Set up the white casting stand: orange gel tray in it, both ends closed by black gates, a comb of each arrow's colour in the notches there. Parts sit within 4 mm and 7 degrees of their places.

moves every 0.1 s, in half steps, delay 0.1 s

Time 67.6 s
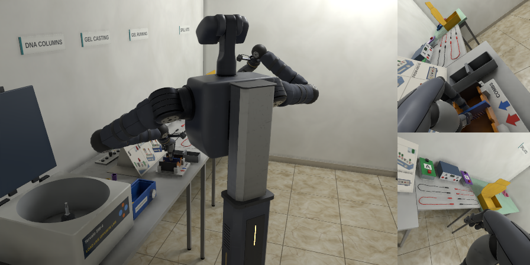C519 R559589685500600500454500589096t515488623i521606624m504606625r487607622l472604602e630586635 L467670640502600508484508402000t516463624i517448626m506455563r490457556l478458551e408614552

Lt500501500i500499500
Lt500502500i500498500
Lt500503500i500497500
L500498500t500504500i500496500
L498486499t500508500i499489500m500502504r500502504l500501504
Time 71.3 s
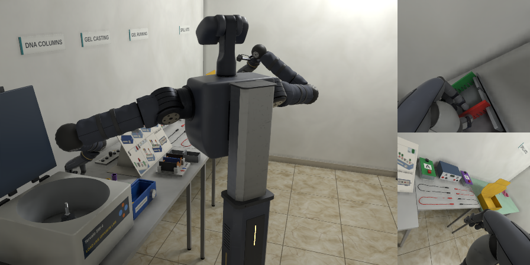C519 R559589685500600500454500589096t515488623i521606624m504606625r487607622l472604602e630586635 L365673583492600501600508497001t515466624i516444626m506456574r490460566l479461560e396594507

Li500505499
Lt499500500i500501500
L500498500t500496498i501505498m500500499r500500499l500500499
L500486500t501492497i502509496m500500497r500500497l500500497
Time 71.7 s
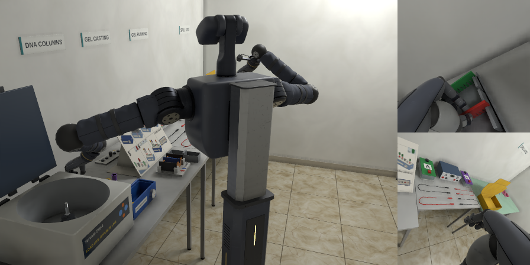C519 R559589685500600500454500589096t515488623i521606624m504606625r487607622l472604602e630586635 L365674583492600501600508497000t515465624i516447626m506456574r490460566l479461560e396595507

L500468500t501489496i502511495
L506442502500502500500i501510496m500500497r500500497l501500497
L516418508500506500500t501490497m500500497r500500497
L541406521498520499500m500500497l501499498
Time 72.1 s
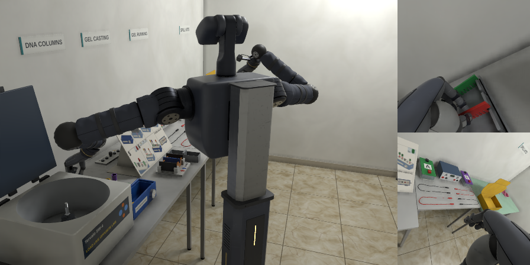C519 R559589685500600500454500589096t515488623i521606624m504606625r487607622l472604602e630586635 L366664583492600501600508496000t515463623i517448625m506456571r490460562l479460556e395590505

L568402535498534499500m500500497r500500497l500500498
L592410545497544501500e495474496
L605424552497552501500m500500497r500500497l500500498
L610452556498554499500
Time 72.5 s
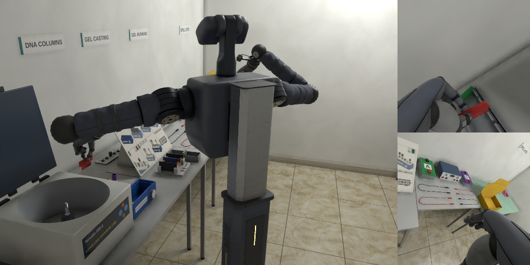C519 R559589685500600500454500589096t515488623i521606624m504606625r487607622l472604602e630586635 L382644591492600502595509469000t515463624i517448625m506456567r491460559l479460554e394585504

L610478556498554499500m500500497r499499498l500499498
L608492555497554501500
L608498555497554501500
L610500554497554501500m500499498r500499499l500499499e498526554
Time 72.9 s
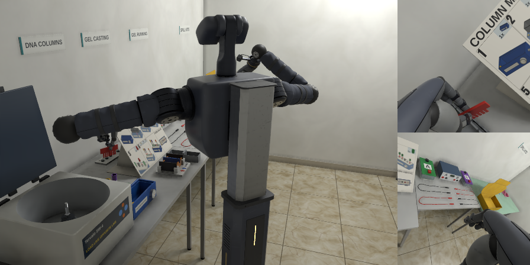C519 R559589685500600500454500589096t515488623i521606624m504606625r487607622l472604602e630586635 L406639603492600503574508434000t515463624i517448625m506456564r490459557l479459552e394590513

L610502554500554500500
L610508556500554500500
L608516553499554502500t502490497r500498499
L608532555499554502500
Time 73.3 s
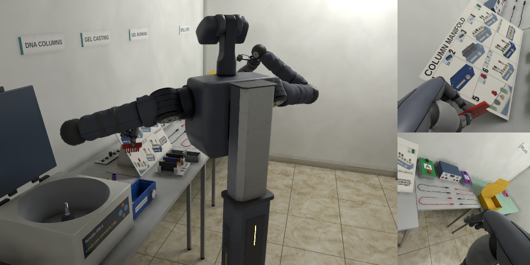C519 R559589685500600500454500589096t515488623i521606624m504606625r487607622l472604602e630586635 L430641615492600505542508409000t515463624i517448625m506455563r490458556l478458551e395598527

L608546555499554502500e521540573
L608554553499554502500e525538573
L605554552502552501500e531536568
L589554542502544501500e531532556
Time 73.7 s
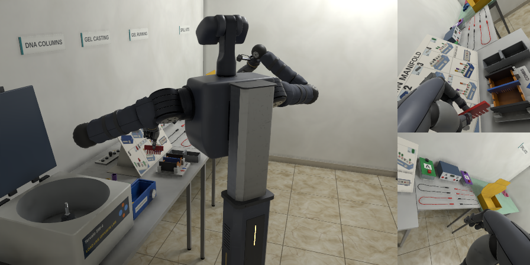C519 R559589685500600500454500589096t515488623i521606624m504606625r487607622l472604602e630586635 L454650627492599507502507400000t515463624i517448625m506455563r490457556l478458551e401606544

L565552532502532501500e526528541
L536540517500518500500
L513526507
L502512501501502498500
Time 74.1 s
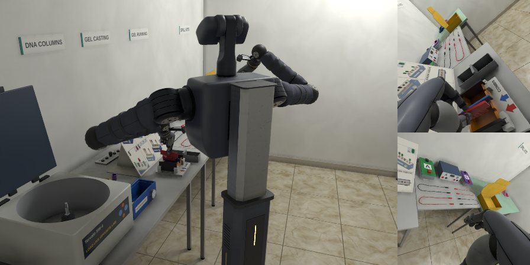C519 R559589685500600500454500589096t515488623i521606624m504606625r487607622l472604602e630586635 L466660633493599509481507402000t515463624i517448625m506455563r490457556l478458551e405611550

hold
hold
hold
L499502502498496499500
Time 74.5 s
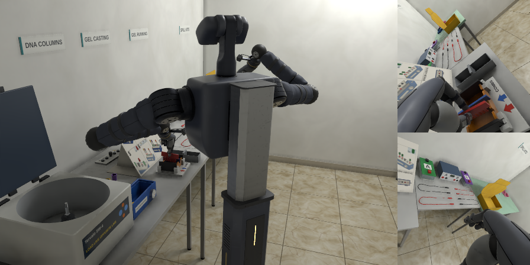C519 R559589685500600500454500589096t515488623i521606624m504606625r487607622l472604602e630586635 L466661633494599509481508402000t515463624i517448625m506455563r490457556l478458551e405611549

L499506502496492499500
L500512500
L500514500
L500514500
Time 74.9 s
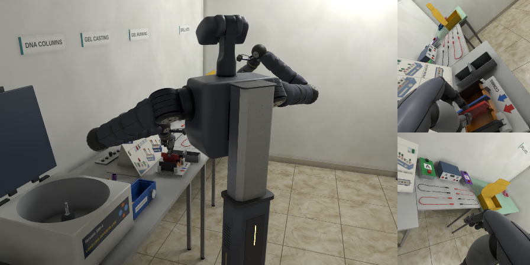C519 R559589685500600500454500589096t515488623i521606624m504606625r487607622l472604602e630586635 L466663633494600507484506401000t515463624i517448625m506455563r490457556l478458551e406612550

L500512500
L501508498
L503504499
L503506499
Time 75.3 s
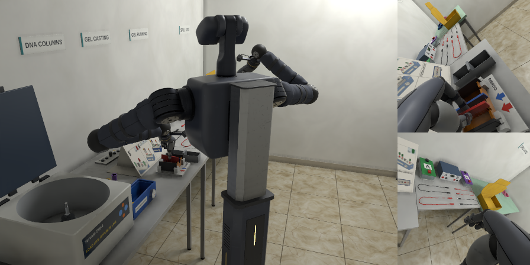C519 R559589685500600500454500589096t515488623i521606624m504606625r487607622l472604602e630586635 L466665633494600507484506401000t515463624i517448625m506455563r490457556l478458551e407613550

L500512500
L496516501498500493500
L491518501496500486500
L491518501496500488500
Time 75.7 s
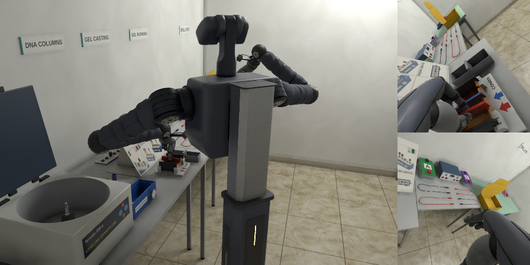C519 R559589685500600500454500589096t515488623i521606624m504606625r487607622l472604602e630586635 L466668633498600506484506401000t515463624i517448625m506455563r490457556l478458551e406614548

L497516501
L500510500
hold
hold
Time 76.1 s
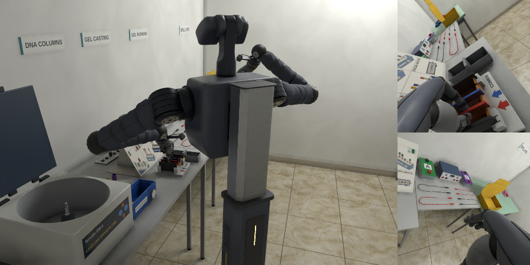C519 R559589685500600500454500589096t515488623i521606624m504606625r487607622l472604602e630586635 L465671634501600505484505401000t515463624i517448625m506455563r490457556l478458551e406614548

hold
Lt501493498i501508498
L500498500t500498499i500503499
Lt500501500i500499500
Lt500502500i500498499
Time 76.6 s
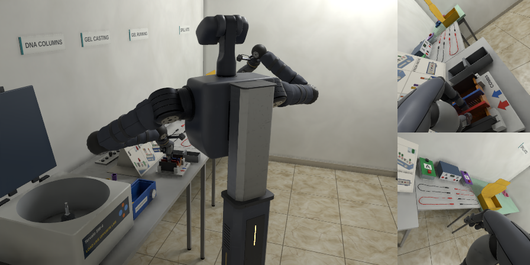C519 R559589685500600500454500589096t515488623i521606624m504606625r487607622l472604602e630586635 L465670633501600505484505401000t515464624i516448625m506455563r490457556l478458551e406614548

Lt500503500i499497500
L500496500t500503500i499496500
L500486500i499495500m500500501r500501501l500500501
L500474500t501500500i499495500m500501505r500502504l500501504
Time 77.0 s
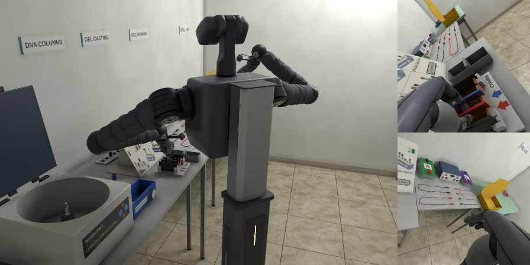C519 R559589685500600500454500589096t515488623i521606624m504606625r487607622l472604602e630586635 L465670633501600505484505401003t515467624i516444625m507455563r490457556l478458551e406614548

L500458500i499496500m500501504l500501503
L500448500t500500501m500501507r500501506l501502505
L500460500m500500504r500501505l500501503
L500482500i500499500m500499504r500501504l500500503
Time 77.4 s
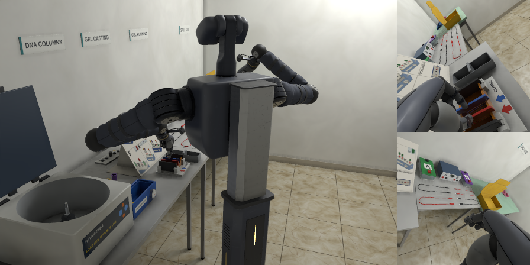C519 R559589685500600500454500589096t515488623i521606624m504606625r487607622l472604602e630586635 L465661634501600505484506401005t515467624i515439625m507456569r490459562l478460556e404610549

L498494499m500500502r500500502l500500502
Lm500500502r500500502
L500500500m499500502
Ll501500501
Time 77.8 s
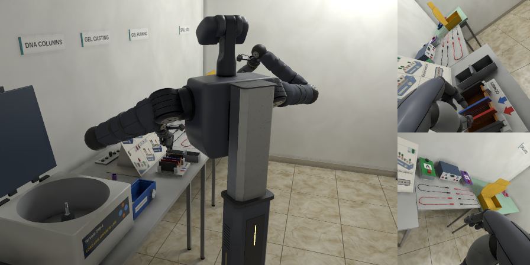C519 R559589685500600500454500589096t515488623i521606624m504606625r487607622l472604602e630586635 L465659634501600505484505401006t515468625i516438625m506456573r490460565l478460558e404610549

L503498499t500504499i499496500m500500502e499494504
L510484497t500512499i499488500e497490508
L522464493t500520500i499480500
L552438485t500522500i500478500l500501501
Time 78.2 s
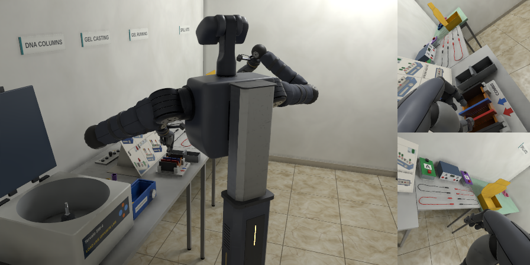C519 R559589685500600500454500589096t515488623i521606624m504606625r487607622l472604602e630586635 L468656633501600505484505401023t515479624i515426625m506456574r490460566l479460559e404609550

L576420476
L571430479t500508500
L548452485
L522478491
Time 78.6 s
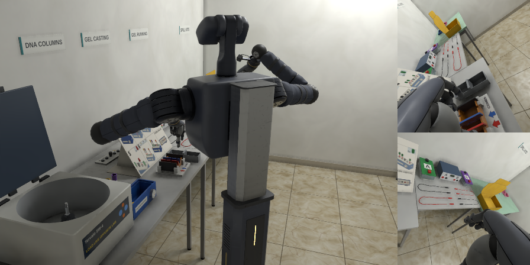C519 R560589685500600500454500589096t515488623i521606624m504606625r487607622l472604602e630586635 L481642629501600505485505401045t515494624i515412625m506456574r490460566l479461560e408608560

L505492498
hold
L500500500
hold
hold
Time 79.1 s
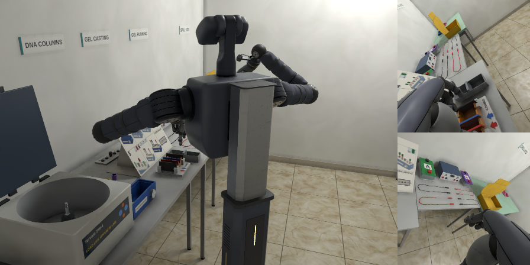C519 R559589685500600500454500589096t515488623i521606624m504606625r487607622l472604602e630586635 L482641628501600505484505401046t515495625i515412625m506456574r490460566l479461560e408608561

hold
hold
hold
hold
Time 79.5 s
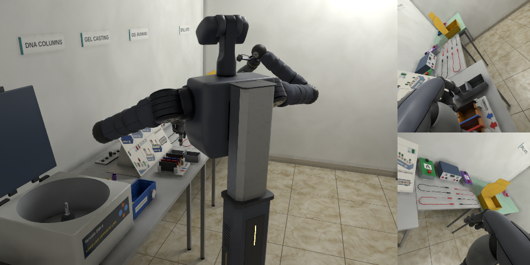C519 R559589685500600500454500589096t515488623i521606624m504606625r487607622l472604602e630586635 L482641628501600505484505401046t515495625i515412625m506456574r490460566l479461560e408608561

hold
hold
hold
hold
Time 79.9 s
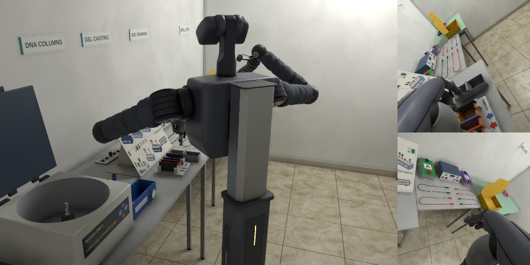C519 R559589685500600500454500589096t515488623i521606624m504606625r487607622l472604602e630586635 L482641628501600505484505401046t515495625i515412625m506456574r490460566l479461560e408608561

done
